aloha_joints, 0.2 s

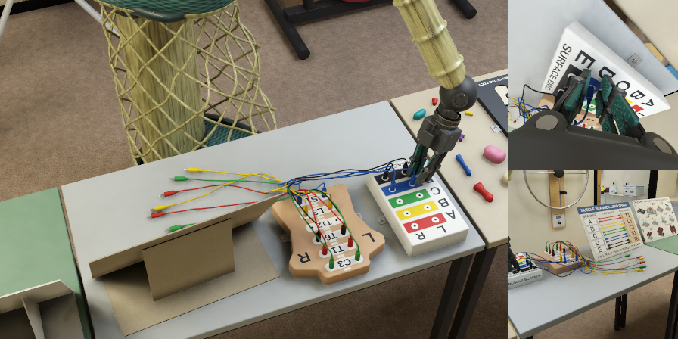R joints 111 -6 -3 77 -20 -46 131, 839 -248 76, -13 -33 -93, 93 -36 0, 20. Torso joints 766. Camera 1133 -1498 1464, -35 57 -74, 86 50 -2
[1.940, -0.111, -0.047, 1.338, -0.345, -0.796, 2.283, 0.18, 0.766]

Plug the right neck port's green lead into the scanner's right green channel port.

[1.953, -0.114, -0.045, 1.347, -0.341, -0.800, 2.283, 0.23, 0.766]
